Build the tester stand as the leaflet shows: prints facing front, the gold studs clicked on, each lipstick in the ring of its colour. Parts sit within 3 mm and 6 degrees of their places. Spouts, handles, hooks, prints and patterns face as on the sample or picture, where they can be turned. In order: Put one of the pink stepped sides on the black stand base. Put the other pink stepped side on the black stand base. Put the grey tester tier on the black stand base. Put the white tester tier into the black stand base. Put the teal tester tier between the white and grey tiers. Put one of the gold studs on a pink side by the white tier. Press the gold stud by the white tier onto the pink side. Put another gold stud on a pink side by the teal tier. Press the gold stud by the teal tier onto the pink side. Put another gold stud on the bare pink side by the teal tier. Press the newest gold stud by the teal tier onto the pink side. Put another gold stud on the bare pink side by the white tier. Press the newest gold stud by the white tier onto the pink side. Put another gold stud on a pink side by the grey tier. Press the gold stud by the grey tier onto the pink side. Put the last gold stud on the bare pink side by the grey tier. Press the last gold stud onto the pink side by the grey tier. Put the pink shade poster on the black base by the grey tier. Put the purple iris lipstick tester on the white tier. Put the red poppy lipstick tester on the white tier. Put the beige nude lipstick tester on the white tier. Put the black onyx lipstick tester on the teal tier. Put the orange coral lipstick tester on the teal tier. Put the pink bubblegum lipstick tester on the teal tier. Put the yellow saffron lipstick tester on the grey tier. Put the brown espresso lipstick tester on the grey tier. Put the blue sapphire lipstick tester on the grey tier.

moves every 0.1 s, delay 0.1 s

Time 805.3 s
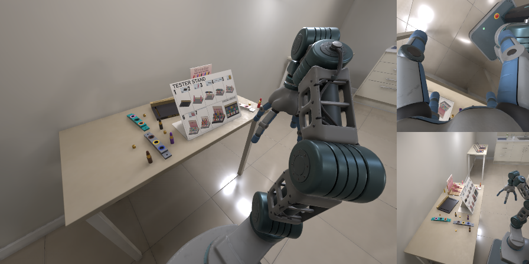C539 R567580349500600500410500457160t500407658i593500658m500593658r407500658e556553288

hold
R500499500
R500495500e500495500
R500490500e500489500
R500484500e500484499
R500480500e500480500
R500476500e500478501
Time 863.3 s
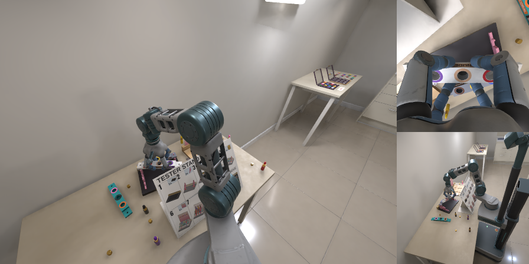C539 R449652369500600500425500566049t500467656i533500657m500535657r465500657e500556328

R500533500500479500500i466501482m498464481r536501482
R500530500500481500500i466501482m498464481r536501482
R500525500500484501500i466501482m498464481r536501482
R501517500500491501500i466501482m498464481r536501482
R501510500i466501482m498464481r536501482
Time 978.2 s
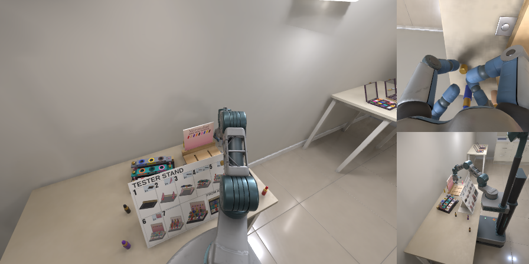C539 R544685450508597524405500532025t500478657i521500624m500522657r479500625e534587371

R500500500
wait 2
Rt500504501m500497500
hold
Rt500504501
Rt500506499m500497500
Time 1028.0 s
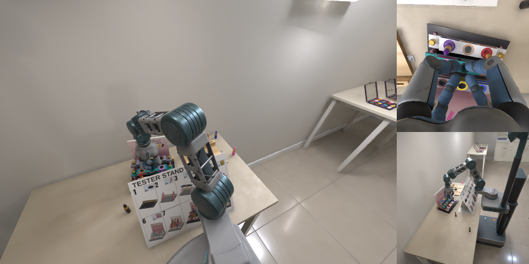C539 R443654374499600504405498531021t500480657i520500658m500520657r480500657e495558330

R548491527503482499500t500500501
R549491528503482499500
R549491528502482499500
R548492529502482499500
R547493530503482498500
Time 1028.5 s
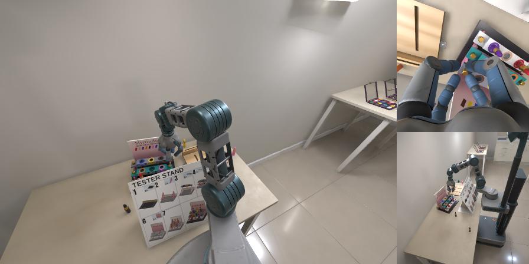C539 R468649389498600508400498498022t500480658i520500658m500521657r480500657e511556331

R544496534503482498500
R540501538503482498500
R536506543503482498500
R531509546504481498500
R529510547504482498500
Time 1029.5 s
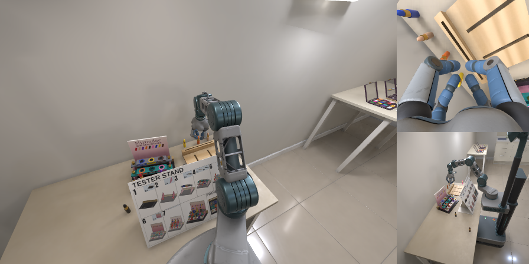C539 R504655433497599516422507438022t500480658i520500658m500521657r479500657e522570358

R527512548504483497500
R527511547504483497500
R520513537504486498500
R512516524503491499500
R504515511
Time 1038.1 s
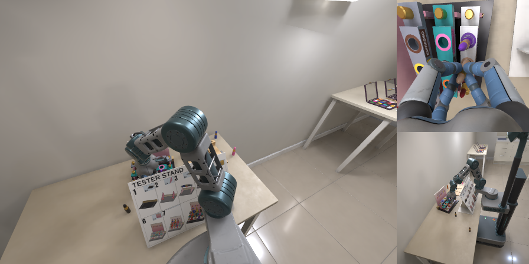C539 R436666365494597525445517418011t500486657i514500657m500516657r484500657e491558324

R500505500m498488494
R501505500m498488494
R500506500m498488494
R500506500m498488494
R500504500m498488494
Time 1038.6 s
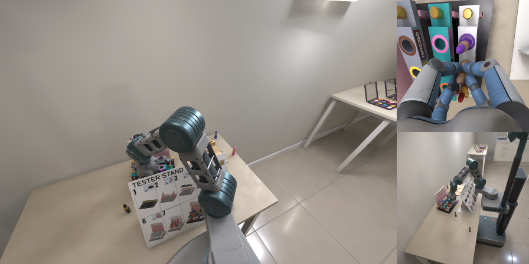C539 R436669365493597525445517418011t500486657i514500657m500516657r484500657e489559325

Rm498488494
R500500500m498488494
Rm498488494
Rm498488494
Rm498488494
Rm498488494
Rm498488494
Rt500505498i495500498m499492497r508500497
Rt500501500i499500500m500499500r501500500
R500499500t500498500i502500500m500502500r498500500
Rt500496500i504500500m500504500r496500500
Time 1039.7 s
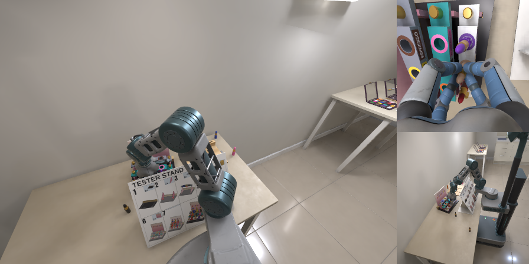C539 R436669365493597525445517418013t500485658i515500658m500517658r483500658e489559325

R500494500
R500482500
R497469498500502501500t500498500i502500500r500500499
R491462494500508502500i502500500r501500500
R481461488500515504500r500500501
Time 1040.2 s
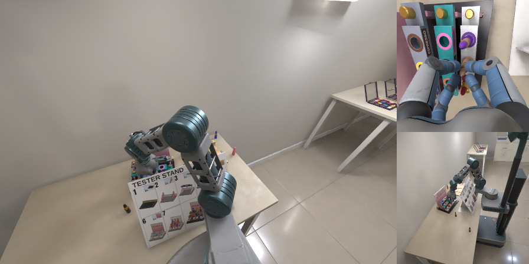C539 R435660365493597525443517420020t500481658i519500657m500520658r480500657e494557322

R469464480500523506500t500499500r500500501
R461468474501529508500
R458470472501531509500
R459471473501531509500
R461473474500531509500
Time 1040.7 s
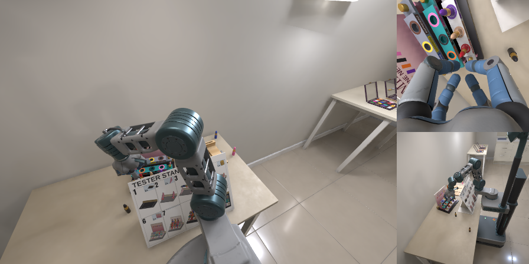C539 R420644355493596529415509449021t500480658i520500657m500520658r480500658e488556315

R466481472501531510500
R479498471501531510500
R493517471501530511500
R506534471501530511500
R513543470501530512500
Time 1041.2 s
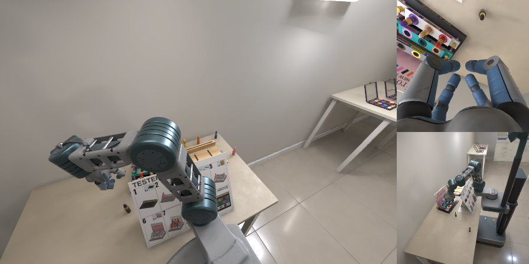C539 R407639340493594534400492502022t500480658i520500657m500520658r480500658e477557307

R515545469500529512500
R514542473500526511500
R510536482499519508500
R506528490499511505500
R503518496499505502500
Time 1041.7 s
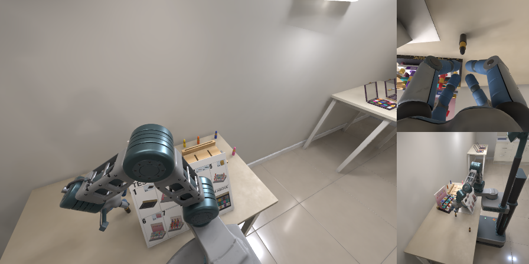C539 R413662326492592538416473547022t500480658i520500657m500520658r480500658e473558302

R501510499
R500504500
hold
hold
hold
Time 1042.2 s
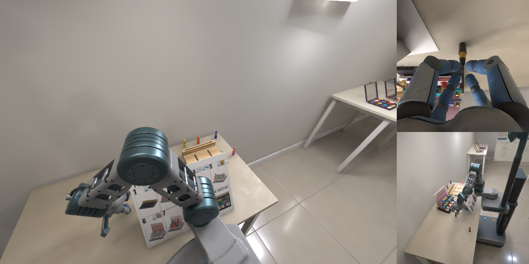C539 R413666326492592538418472550022t500480658i520500657m500520658r480500658e472559302

R500509501
R500518501
R500524501e488510500
R500522500e488511500
R501517500
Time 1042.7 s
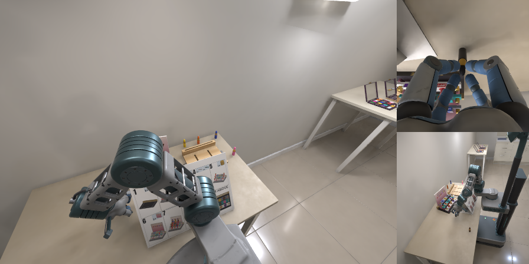C539 R413674326493592538418473550022t500480658i520500657m500520658r480500658e467562301

R500512500
hold
hold
hold
hold
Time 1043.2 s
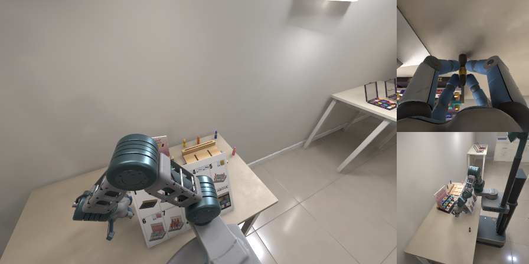C539 R413677326492592538418472550022t500480658i520500657m500520658r480500658e465564301

Rt500505500i495500500m500495500r506500500
hold
Rt500505500i495500500m500495500r506500500
Rt500501499i498500499m500498499r503500498
Rt500504498i494500497m500493497r507500496
R500501500t500507496i489500494m500489494r512500493
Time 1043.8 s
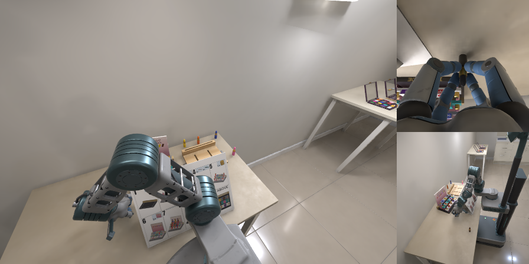C539 R413677326492592538418473550015t500483658i517500658m500517658r483500658e465564301

Rt500508496i488500493m500487493r513500493
hold
Rt500506497i489500495m500489494
hold
hold
R500488502
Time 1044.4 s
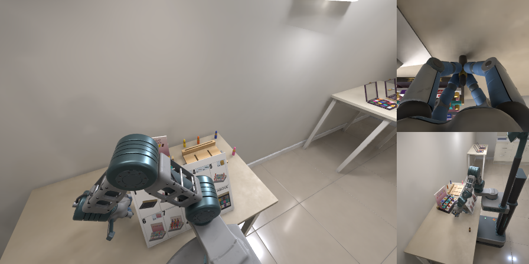C539 R413677326492592538418473550012t500485657i516500657m500516657r485500657e465564301

R500476507
R500470521499500500500
R500470536498500500500
R499471545498500499500
R499470547498500499500
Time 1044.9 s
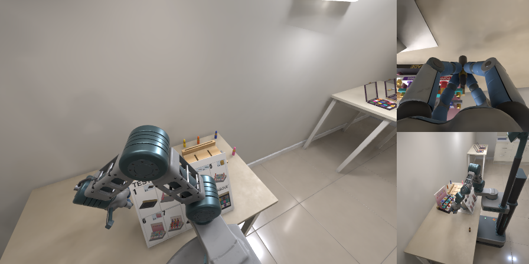C539 R413665336492593536417474550012t500485657i516500657m500515657r485500657e474560308

R498470546497500499500
R499470547
R501471547498500500500
R505473545498499500500
R517482541497499500500
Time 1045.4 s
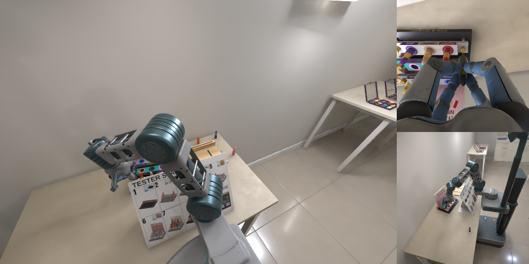C539 R413649361493595532417477551012t500485657i516500657m500515657r485500657e479559318

R531493536497500499500
R542504527497500499500
R544512517
R533517509499500500500
R518518504499500500500
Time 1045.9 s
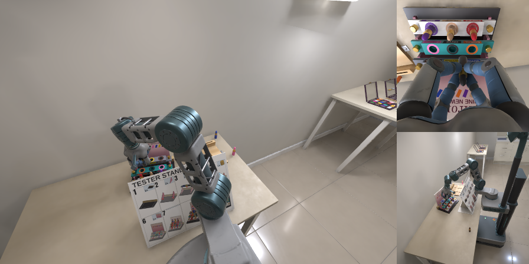C539 R431649375494596527416480551012t500485657i516500657m500515657r485500657e491557324

R507515502
R502511500
hold
hold
hold
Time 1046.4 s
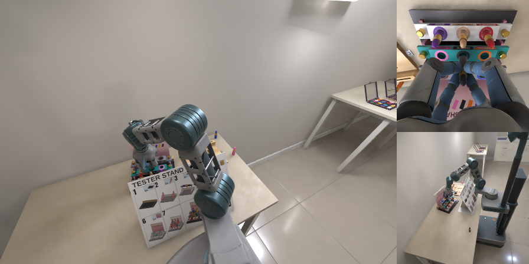C539 R434655376494596527416481551012t500485657i516500657m500515657r485500657e491558325

R500500500
hold
R500501501499500500500
R500503501499500501500
R500505501
R500506500499500501500i489500494r511500495
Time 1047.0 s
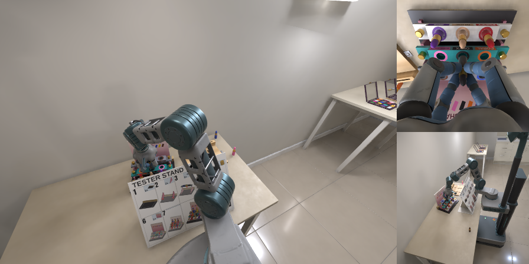C539 R434656376493596526417481552012t500485657i516500657m500515657r485500657e490558326

R500506500
R501506501
R500506500
R500506500
R500506500
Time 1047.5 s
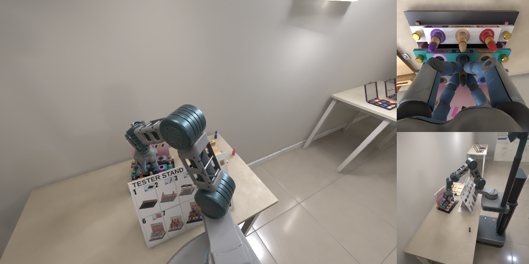C539 R433660376493597525417481552012t500485657i515500657m500515657r485500657e489559327

R500505500
R500505500
R500506499
R500505500
hold
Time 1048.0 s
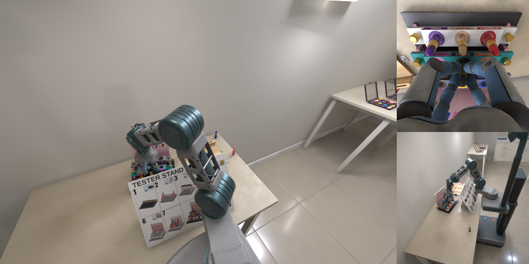C539 R433662376493597525417480552011t500485657i515500657m500515657r485500657e488559327

R500500500
hold
R500500500
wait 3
Rt500503498i494500497m500495497r506500497
R500499500t500501500i499500500m500500499r501500500
Rt500498500i502500500m500502500r498500500
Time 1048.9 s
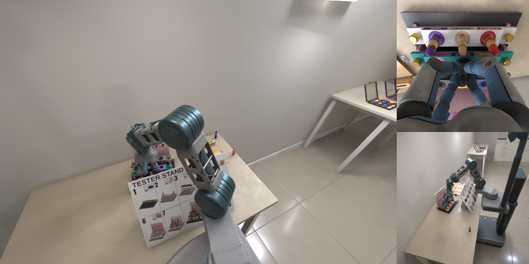C539 R433662376493597525417481552012t500484657i516500657m500516657r485500657e488559327

R500496500t500497500i503500500m500503500r497500500
R500486500
R502475501
R511467505t500499500i501500500r498500500
R521466511t500499500i501500500m500501500r498500500
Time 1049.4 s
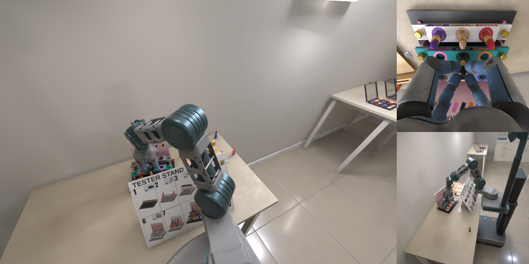C539 R435653377493597525417480551019t500481657i519500657m500519657r482500657e493557325

R533470518t500498501m500501501r498500500
R541475522i501500501
R545477524499500499500
R546478524
R545478524
